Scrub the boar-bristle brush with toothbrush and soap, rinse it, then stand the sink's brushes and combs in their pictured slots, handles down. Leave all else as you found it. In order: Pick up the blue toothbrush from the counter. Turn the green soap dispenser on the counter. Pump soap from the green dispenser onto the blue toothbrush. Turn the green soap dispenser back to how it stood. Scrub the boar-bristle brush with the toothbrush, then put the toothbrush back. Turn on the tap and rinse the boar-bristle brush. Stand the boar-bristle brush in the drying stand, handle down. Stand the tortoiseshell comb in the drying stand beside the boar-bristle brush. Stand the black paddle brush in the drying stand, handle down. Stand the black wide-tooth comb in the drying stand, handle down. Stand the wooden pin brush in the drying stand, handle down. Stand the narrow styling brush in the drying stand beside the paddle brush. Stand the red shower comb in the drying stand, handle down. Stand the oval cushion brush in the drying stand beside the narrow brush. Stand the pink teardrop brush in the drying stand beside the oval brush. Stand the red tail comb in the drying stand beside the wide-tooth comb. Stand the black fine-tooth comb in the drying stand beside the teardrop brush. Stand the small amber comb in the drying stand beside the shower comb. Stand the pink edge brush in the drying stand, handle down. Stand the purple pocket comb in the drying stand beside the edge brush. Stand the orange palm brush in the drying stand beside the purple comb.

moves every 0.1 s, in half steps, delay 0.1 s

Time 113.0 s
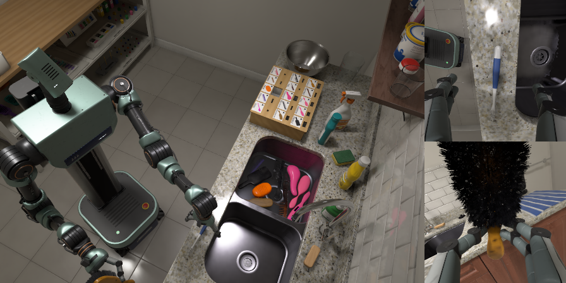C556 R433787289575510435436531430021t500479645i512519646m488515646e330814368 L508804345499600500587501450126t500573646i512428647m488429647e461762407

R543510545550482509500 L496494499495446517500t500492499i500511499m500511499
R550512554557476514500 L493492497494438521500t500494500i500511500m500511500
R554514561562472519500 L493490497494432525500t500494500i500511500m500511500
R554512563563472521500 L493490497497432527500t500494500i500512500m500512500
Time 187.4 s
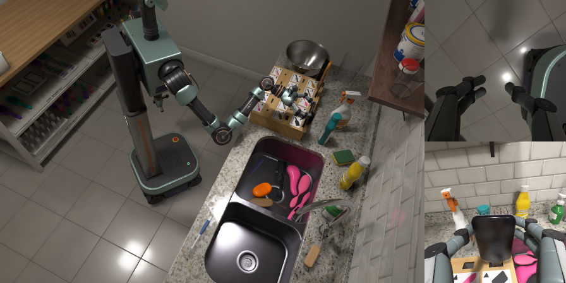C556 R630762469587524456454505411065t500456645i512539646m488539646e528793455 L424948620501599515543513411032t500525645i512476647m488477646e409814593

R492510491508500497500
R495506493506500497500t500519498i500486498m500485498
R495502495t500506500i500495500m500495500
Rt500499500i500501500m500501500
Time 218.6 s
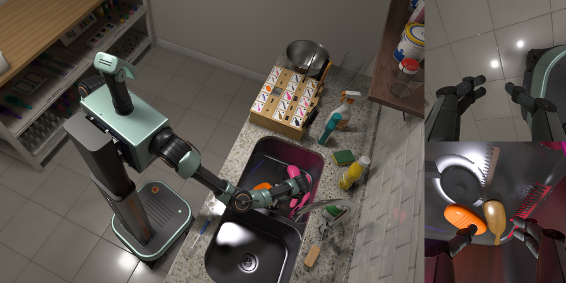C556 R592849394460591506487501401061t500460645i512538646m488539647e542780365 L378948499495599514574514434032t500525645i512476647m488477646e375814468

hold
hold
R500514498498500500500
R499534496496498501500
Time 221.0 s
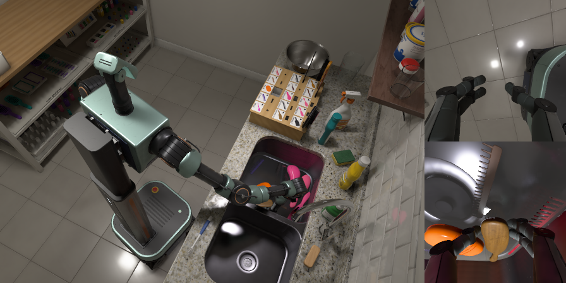C556 R593861393459591502489497401040t500470646i512524646m488530647e542785375 L378948499495599514574514434032t500525645i512476647m488477646e375814468

Rt500523492i500485495m500481495
hold
hold
R498484500t500515496i500490498m500485497
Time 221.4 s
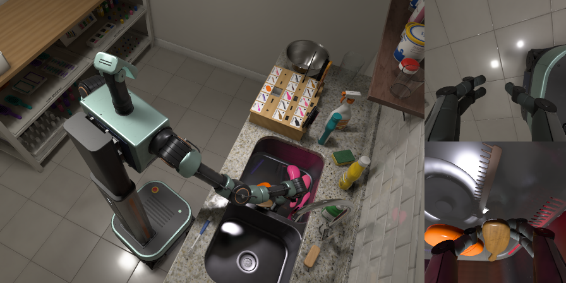C556 R593861393460591502489497401037t500473645i512523646m488530647e542785375 L378948499495599514574514434032t500525645i512476647m488477646e375814468

R498468500m500486497
R498450498
R503434504
R517414525499496492500
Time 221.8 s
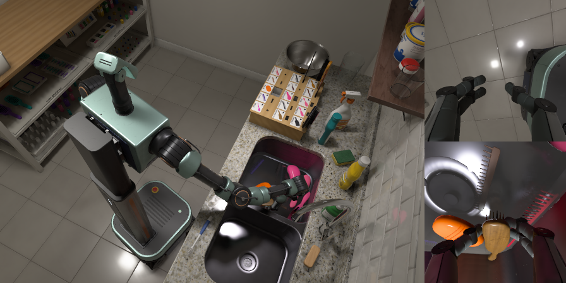C556 R593855393460592502489497401037t500472645i512523646m488530647e542783371 L378948499495599514574514434032t500525645i512476647m488477646e375814468

R534398551498492480500t500517495i500488497m500484496
R543394569499490470500t500519494i500487496m500482496
R544400575498492466500t500522493i500485495m500480495
R545402581497494462500
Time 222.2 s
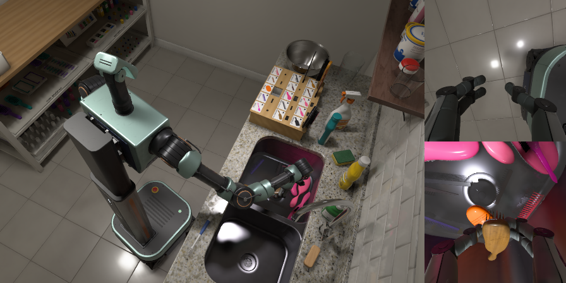C556 R600835404474597499494497400037t500472645i512523646m488530647e544779368 L378948499495599514574514434032t500525645i512476647m488477646e375814468

R545406581496496458500
R543408582498496454500
R539410580498496454500t500519493i500488496m500479494
R535408581499498451500i500488497
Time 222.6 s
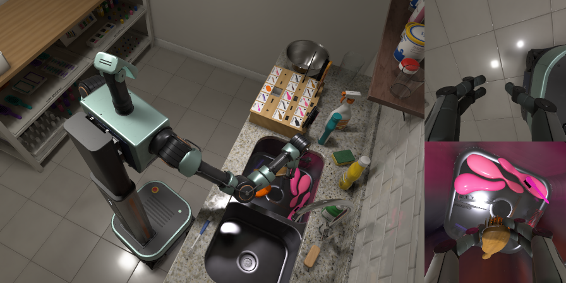C556 R611817420504600495496496400030t500477644i512519645m488528647e547779376 L378948499495599514574514434032t500525645i512476647m488477646e375814468

R530408578499498449500m500480494
R524406575497498448500
R515406572495500450500
R504404568495502452500t500513495i500490497m500486496
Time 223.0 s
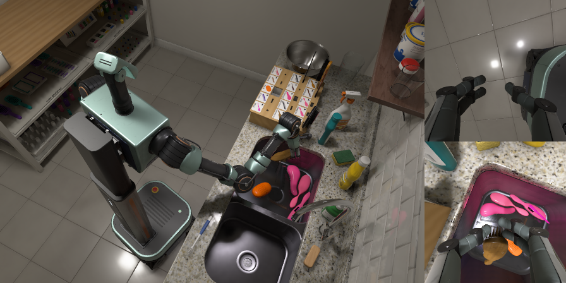C556 R618798436539592493495495400006t500490640i512511643m488514643e547782389 L378948499495599514574514434032t500525645i512476647m488477646e375814468

R497404564496504454500t500507499i500492498m500493499
R492422546496504464500t500489508i500506505m500507506
R492454526496502480500t500491508i500505505m500506505
Rt500494506i500503504m500503504
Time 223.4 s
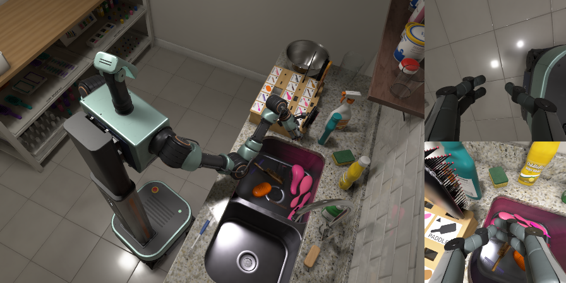C556 R619780448562577489491493401001t500491642i512508644m488511645e543785406 L378948499495599514574513434032t500525645i512476647m488477646e375814468

R499498496t500501502i500498501m500497501
R500498498t500504500i500496500m500496500
Rt500506500i500495500m500495500
Rt500505500i500495500m500495500
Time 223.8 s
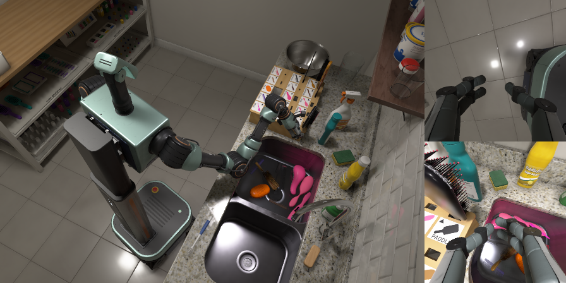C556 R619780448563577489491493401001t500490646i512508647m488510647e542785408 L378948499495599514574514434032t500525645i512476647m488477646e375814468

Ri500497500m500495500
Rt500507497i500494498m500494498
Rt500514493i500489495m500490495
Rt500516491i500487494m500488494
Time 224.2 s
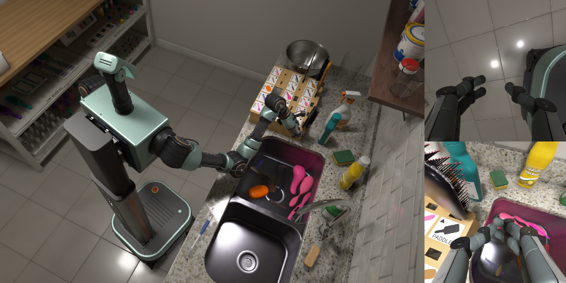C556 R619780448563577489491493401000t500495645i512504646m488504646e542785408 L378948499495599514574513434032t500525645i512476647m488477646e375814468

R498498498t500511495i500491496m500492497
Rt500504498i500496498m500497499
Rt500499500i500499500m500501500
Ri500501500m500501500
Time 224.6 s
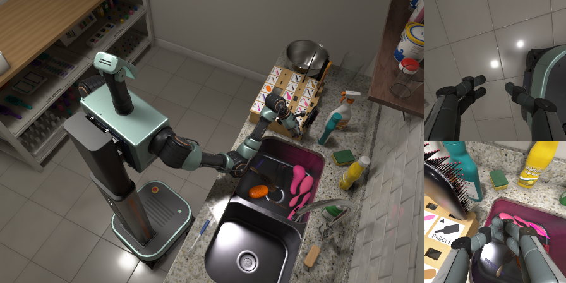C556 R619780448563577489491493401000t500496645i512503646m488504646e542785408 L378948499495599514574513434032t500525645i512476647m488477646e375814468

Ri500499500
Rt500502499m500499500
Ri500498499
hold
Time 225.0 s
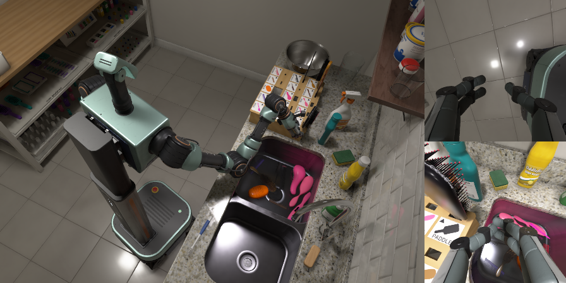C556 R619780448563577489491493401000t500495645i512504647m488505646e542785408 L378948499495599514574513434032t500525645i512476647m488477646e375814468

hold
hold
hold
hold
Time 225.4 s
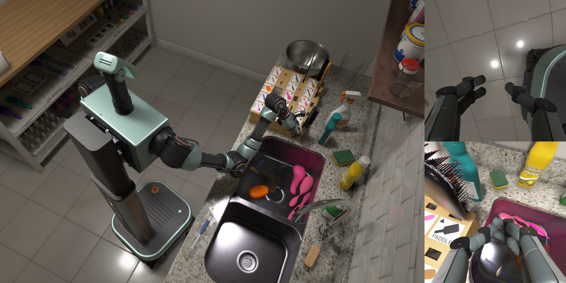C556 R619780448563577489491493401000t500495645i512503646m488504646e542785408 L378948499495599514574513434032t500525645i512476647m488477646e375814468

hold
R498524488503504506500i500499500
R500554476506510513500t500491501i500509501m500509501
R499586460508518523500t500476502i500519501m500519501
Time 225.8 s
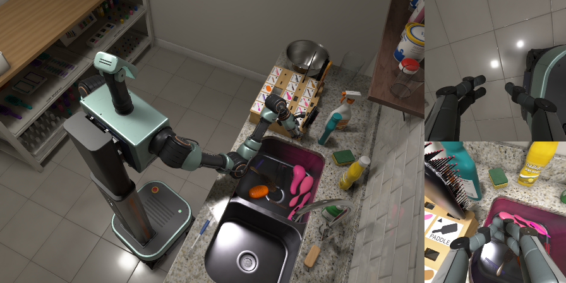C556 R619783447561579489490494401000t500495645i512504646m488505646e542785407 L378948499495599514574513434032t500525645i512476647m488477646e375814468

R497602452510522531500t500473501i500532500m500533500
R492612447510524533500t500473500i500528500m500526500
R488610445510526533500t500484499i500519499m500518499
R485590454509522527500
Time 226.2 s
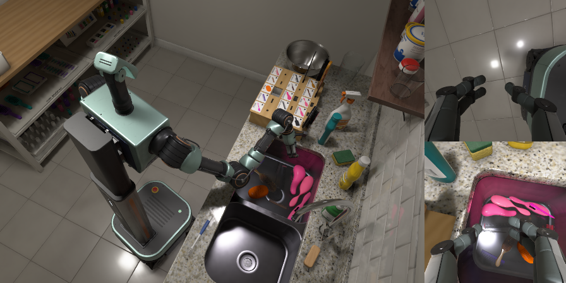C556 R618805437541590486475497403051t500465646i512534647m488534647e543787396 L378948499495599514574513434032t500525645i512476647m488477646e375814468

R490566465508516521500
R492534481504510511500m500501500
R495512493
R496498501
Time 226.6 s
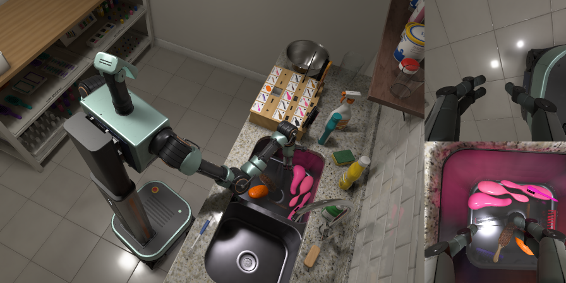C556 R616817431528595487465497406061t500460646i512539646m488539646e543787389 L378948499495599514574514434032t500525645i512476647m488477646e375814468

hold
hold
B504507496
B510520490
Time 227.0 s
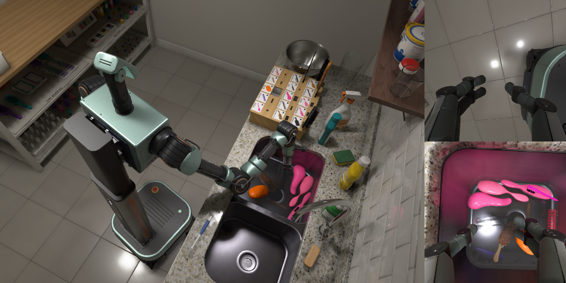C556 R615817431528595487465497406061t500460646i512539646m488539646e543787389 L378948499495599514574513434032t500525645i512476647m488477646e375814468

B518535482
B523546477
B528553473
B529554472
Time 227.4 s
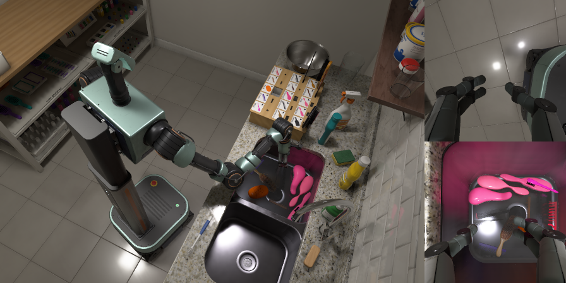C556 R609817436527595486460497408061t500460646i512539646m488539646e536787396 L376948517495599515570514430032t500525645i512476647m488477646e372814483

B527550474
B522543478
B516531484
B509517490
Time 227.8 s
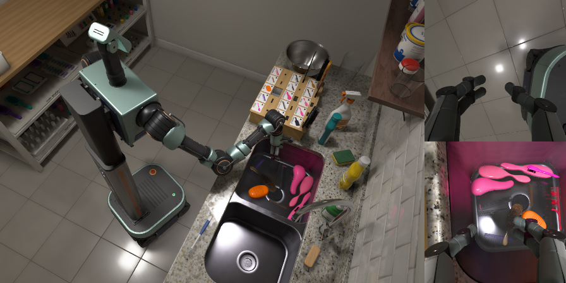C556 R602817445526595483454497411061t500460646i512539646m488539646e526787410 L375948541497599514565513425032t500525645i512476647m488477646e368814509

hold
hold
hold
hold
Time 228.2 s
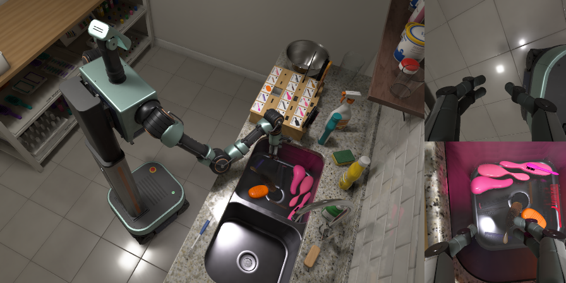C556 R602817444526595483453497412061t500460646i512539646m488539646e524787412 L376948544497599515565514425032t500525645i512476647m488477646e368814514

hold
hold
hold
hold
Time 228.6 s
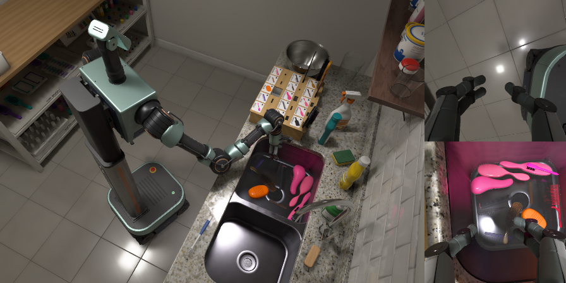C556 R602817445526595483453497412061t500460646i512539646m488539646e524787413 L376948544497599515565513425032t500525645i512476647m488477646e368814514

hold
R492522491503506506500
R487550482508514511500
R480582469513522516500
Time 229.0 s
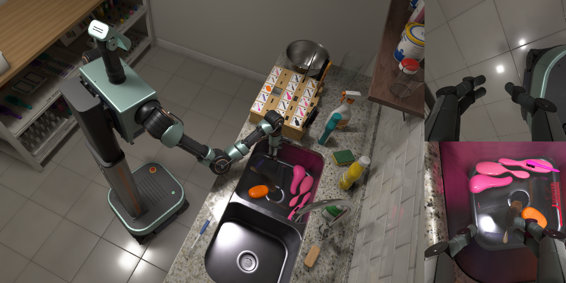C556 R601820444523596484451497413061t500460646i512539646m488539646e523787412 L376948544497599515565513425032t500525645i512476647m488477646e368814514

R475600462518528519500
R468612457520532523500
R468606459520532521500
R471590465515528516500
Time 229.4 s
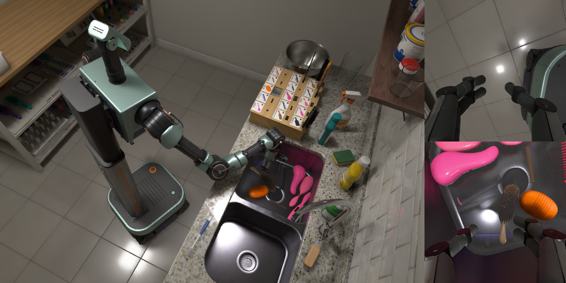C556 R595841437507600493434500425061t500460646i512539646m488539646e521788405 L376948544497599515565513425032t500525645i512476647m488477646e368814514

R477564474512520510500
R485534486507512505500
hold
R498498500
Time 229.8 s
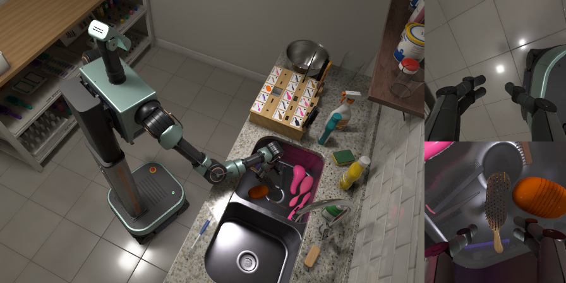C556 R591854432500600500425500434061t500460646i512539646m488539646e518789401 L376948544497599515565514425032t500525645i512476647m488477646e368814514

hold
hold
hold
R494514499500502500500
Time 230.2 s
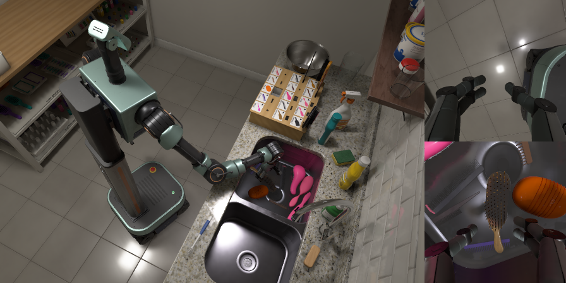C556 R591854432500600500425500434061t500460646i512539646m488539646e518789401 L376948544497599515565513425032t500525645i512476647m488477646e368814514

R492532499500504500500
R492546499
R497544496500502500500
R504534489
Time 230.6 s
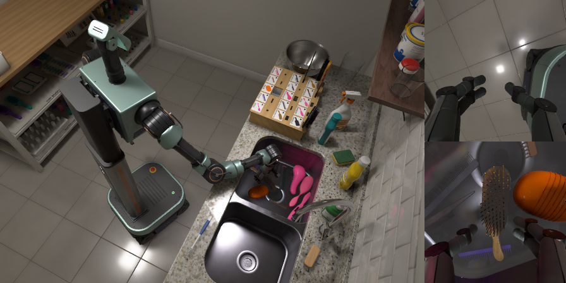C556 R590861432500600500424500435061t500460646i512539646m488539646e517791403 L376948544497599515565513425032t500525645i512476647m488477646e368814514

R511520484
R515508481
R516500479
R516498477
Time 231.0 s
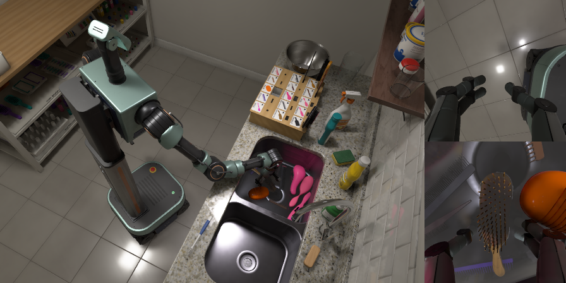C556 R593865429500600500424500435061t500460646i512539646m488539646e518791405 L376948544497599515565513425032t500525645i512476647m488477646e368814514

R514498479
R513498483
R510498488
hold
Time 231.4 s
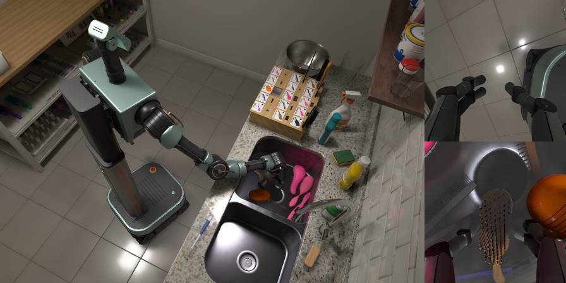C556 R596865425500600500424500435061t500460646i512539646m488539646e520789406 L376948544497599515565513425032t500525645i512476647m488477646e368814514

hold
hold
hold
hold
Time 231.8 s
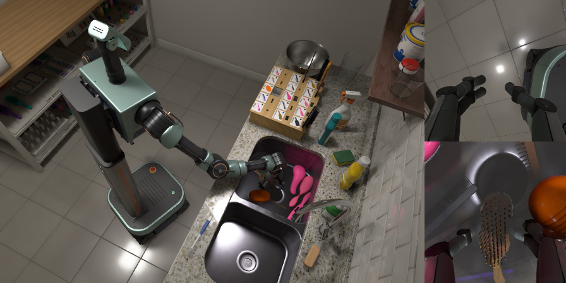C556 R596865424500600500424500435061t500460646i512539646m488539646e521788407 L376948544497599515565513425032t500525645i512476647m488477646e368814514

R498498498
hold
R498500500t500504500i500496500m500496500
Rt500505500i500495500m500495500
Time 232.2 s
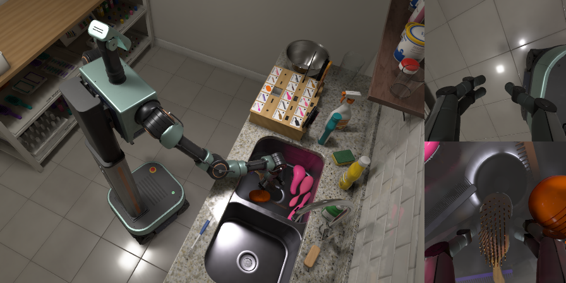C556 R596865424500600500424500435061t500460646i512539646m488539646e521788407 L376948544497599515565513425032t500525645i512476647m488477646e368814514

R498498500t500505500i500495500m500495500
Rt500505500i500495500m500495500
Rt500505500i500495500m500495500
Rt500505500i500495500m500495500
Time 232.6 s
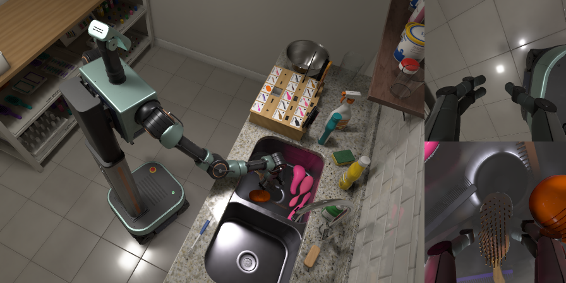C556 R596865424500600500424500435049t500466646i512533646m488533647e521788407 L376948544497599515565513425032t500525645i512476647m488477646e368814514

Rt500505500i500495500m500495500
Rt500500499i500501500m500495500
Rt500506498i500496499m500496499
Rt500516496i500489498m500489498
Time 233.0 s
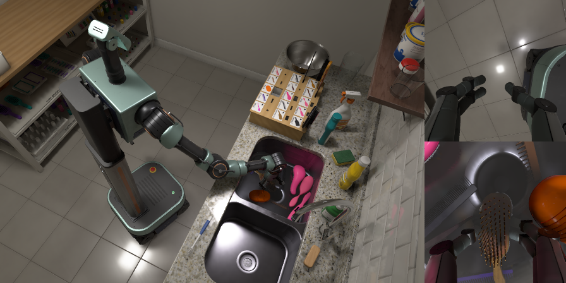C556 R596865424500600500424500435046t500467646i512532647m488530647e521788407 L376948544497599515565513425032t500525645i512476647m488477646e368814514

R498500500t500525492i500482495m500483495
Rt500525492i500481495m500482495
Ri500481495m500482495
Rt500524492
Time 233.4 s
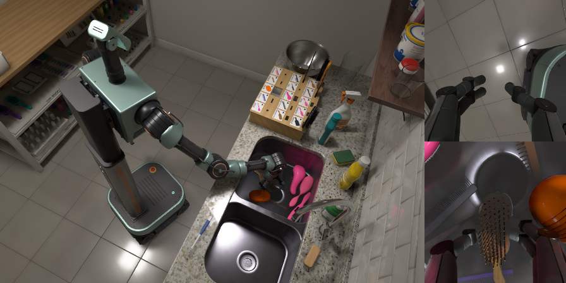C556 R596865424500600500424500435041t500471645i512530646m488529646e521788407 L376948544497599515565513425032t500525645i512476647m488477646e368814514

R498500498t500520493i500483496m500484496
Rt500510497i500489498m500489497
R498496498t500508499i500492499m500491498
Rt500507499i500493499m500492499
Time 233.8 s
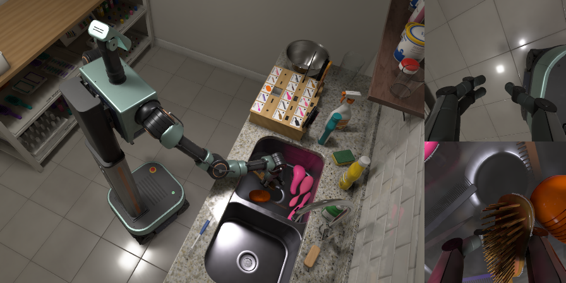C556 R596866424500600500424500435000t500495638i512509641m488509641e521788407 L376948544497599515565514425032t500525645i512476647m488477646e368814514

R498498500t500508498i500493499m500493499
R500498500t500509497i500493499m500493499
R498500500t500510496i500493498m500492498
Rt500511495i500493498m500492498
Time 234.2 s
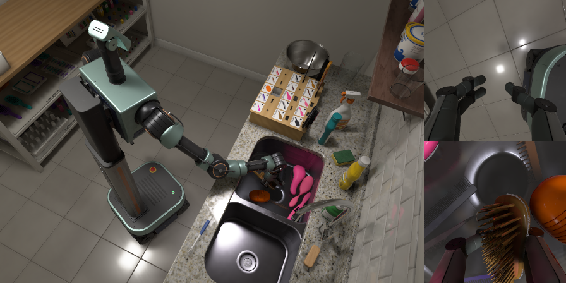C556 R597866424500600500424500435000t500496640i512505642m488505642e521788407 L376948544497599515565513425032t500525645i512476647m488477646e368814514

Ri500492498
Rt500512495m500491497
Rt500512494i500492497
Rt500513494i500492497m500491497
